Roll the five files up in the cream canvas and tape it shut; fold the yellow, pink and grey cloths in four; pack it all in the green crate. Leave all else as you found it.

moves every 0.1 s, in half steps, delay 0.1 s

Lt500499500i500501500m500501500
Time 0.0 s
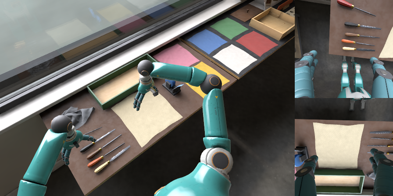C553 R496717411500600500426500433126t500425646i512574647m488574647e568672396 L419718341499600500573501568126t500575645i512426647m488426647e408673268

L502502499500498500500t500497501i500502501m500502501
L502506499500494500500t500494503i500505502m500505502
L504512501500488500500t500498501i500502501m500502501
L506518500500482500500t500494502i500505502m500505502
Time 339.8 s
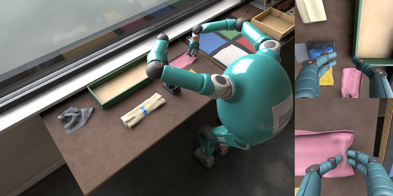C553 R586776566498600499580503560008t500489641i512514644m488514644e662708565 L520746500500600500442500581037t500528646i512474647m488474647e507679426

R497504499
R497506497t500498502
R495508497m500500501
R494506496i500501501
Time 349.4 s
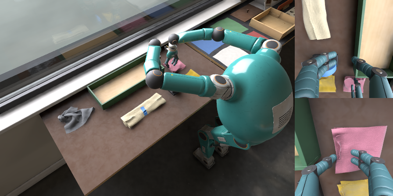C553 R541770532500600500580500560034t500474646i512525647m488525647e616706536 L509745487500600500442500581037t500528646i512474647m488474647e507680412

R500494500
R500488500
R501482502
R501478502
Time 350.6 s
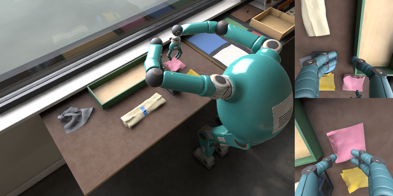C553 R547754536500600500592500540034t500474646i512525647m488525647e621698542 L511745491500600500441500581037t500528646i512474647m488474647e507680416

R535478524500534500500 L523498526e503492528
R533486523499532498500 L521498525
R532488521499532498500 L519498527
R533490523500534500500 L519498527
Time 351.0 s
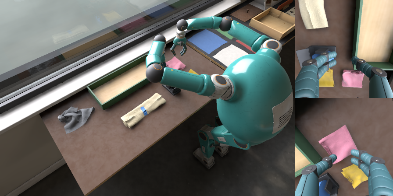C553 R555749541500600500599500515034t500474646i512525647m488525647e629695549 L517744497500600500441500581037t500528646i512474647m488474647e507679422

R533492523500534500500 L519498527
R535492523500532500500 L521498527
R535490523500532500500 L520498529
R533492525500534500500 L520498531
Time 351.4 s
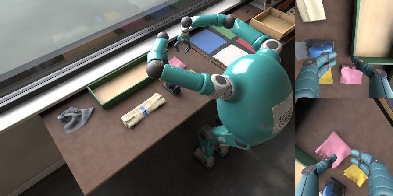C553 R562747546499600500599501489034t500474646i512525647m488525647e636694554 L521744503500600500441500581037t500528646i512474647m488474647e508679428

R533492525497534499500 L522500531
R535494524497532499500 L522500531
R535494524500532500500 L520498531
R535494524500532500500 L523498533
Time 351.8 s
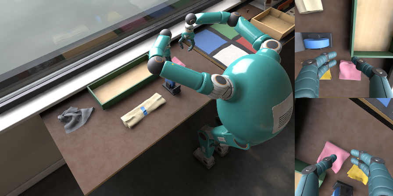C553 R570745551500600500593500464034t500474646i512525647m488525647e644693558 L526744510500600500441500581037t500528646i512474647m488474647e509679436

R538494526500534500500 L523500533
R538496528500534500500 L524500534
R538498526499532498500 L522498535e514496537
R538498526499532498500 L524498536e516494537
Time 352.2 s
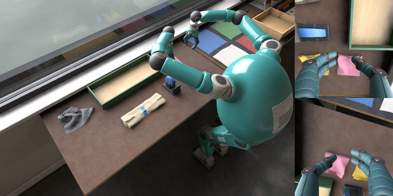C553 R578744557499600500581501442034t500474646i512525647m488525647e653693562 L531743517500600500441500581037t500528646i512474647m488474647e512679444

R535498524500530500500 L524500534
R533500523500528500500 L520502531
R525498519500524500500 L517498526
R519500515500516500500 L512498519
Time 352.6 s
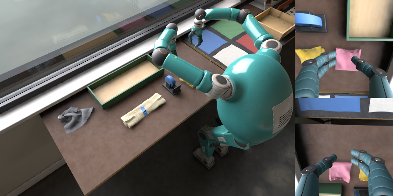C553 R586743562499600500566501424034t500474646i512525647m488525647e661692564 L536743524500600500441500581037t500528646i512474647m488474647e515679452

R511500507500508500500 L506500511
hold
hold
hold
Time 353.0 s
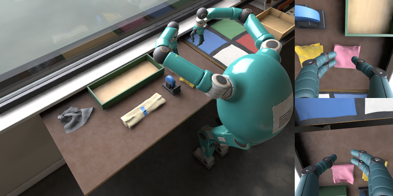C553 R589743564499600500559501419034t500474646i512525647m488525647e663692565 L538743527500600500441500581037t500528646i512474647m488474647e517679455

hold
B500501500
B500503500
B500505500
B500507500
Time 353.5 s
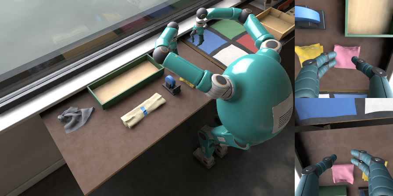C553 R588743564499600500559500420034t500474646i512525647m488525647e663692564 L538743526500600500441500581037t500528646i512474647m488474647e516679454

B499509500
B499510500
B499511501
B500513501
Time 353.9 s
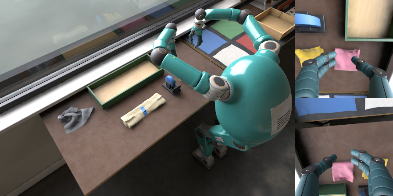C553 R585743561499600500560501420034t500474646i512525647m488525647e660692562 L534743524500600500441500581037t500528646i512474647m488474647e513679452

L500500500 B500515500
B499516500
B499517500
B499519501
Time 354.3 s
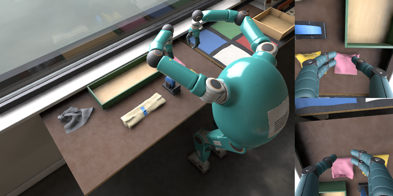C553 R579743557499600500560500420034t500474646i512525647m488525647e655692558 L529743519500600500441500581037t500528646i512474647m488474647e508679448

B499520501
B499522500
B499523500
B499525501
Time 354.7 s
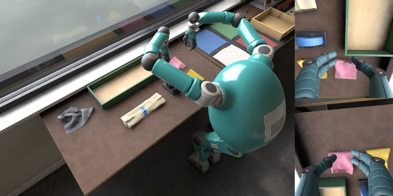C553 R572743551499600500560500420034t500474646i512525647m488525647e648692552 L522743514500600500441500581037t500528646i512474647m488474647e501679442

B499526501
B498527501
B498528501
B499529500
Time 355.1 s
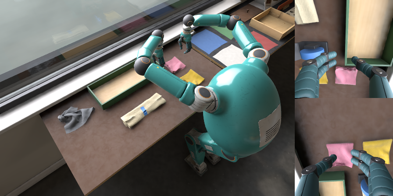C553 R563743543499600500560500420034t500474646i512525647m488525647e639692545 L512743506500600500441500580037t500528646i512474647m488474647e493679434

B499531500
B498532501
B498533501
B498534501
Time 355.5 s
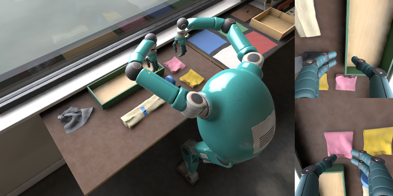C553 R552743534499600500560500420034t500474646i512525647m488525647e628692537 L502743497500600500440500580037t500528646i512474647m488474647e482679425

B499534501
B499535501
B498536501
B498537501
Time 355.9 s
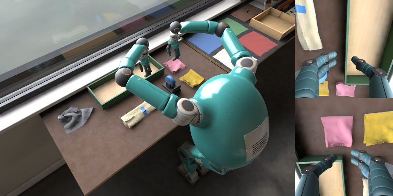C553 R540743524499600500560500420034t500474646i512525647m488525647e616692527 L489743487500600500440500580037t500528646i512474647m488474647e470679415

B498538501
B498538500
B498538500
B498539501
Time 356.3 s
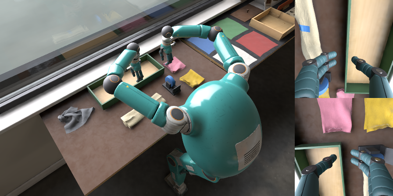C553 R526743513499600500560500420034t500474646i512525647m488525647e603692516 L476743476500600500440500580037t500528646i512474647m488474647e457679404

B498540501
B498540501
B498540501
B498540501
